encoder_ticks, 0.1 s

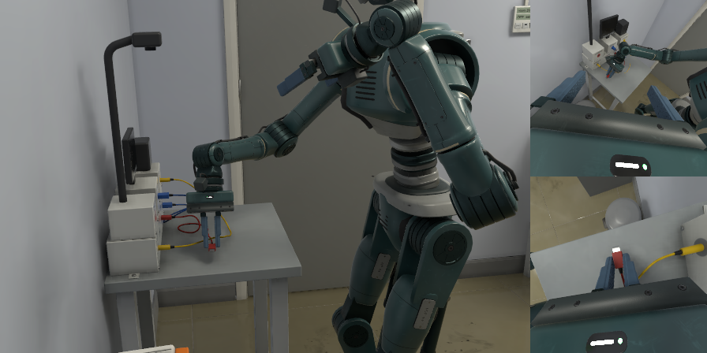R joints 42 9 -53 75 53 -78 -40, 490 30 47, 4 40 -91, 100 -7 1, 16. L joints 10 57 44 131 -63 93 -10, 316 280 447, 45 -74 -50, -84 -54 3, 110. Torso joints 485. Base. Camera 554 1237 576, -15 -94 -29, -99 17 -2
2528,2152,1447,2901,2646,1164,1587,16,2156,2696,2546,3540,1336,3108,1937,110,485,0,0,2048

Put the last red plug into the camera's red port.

2521,2155,1464,2939,2609,1155,1705,0,2156,2696,2546,3540,1336,3108,1937,110,485,0,0,2048
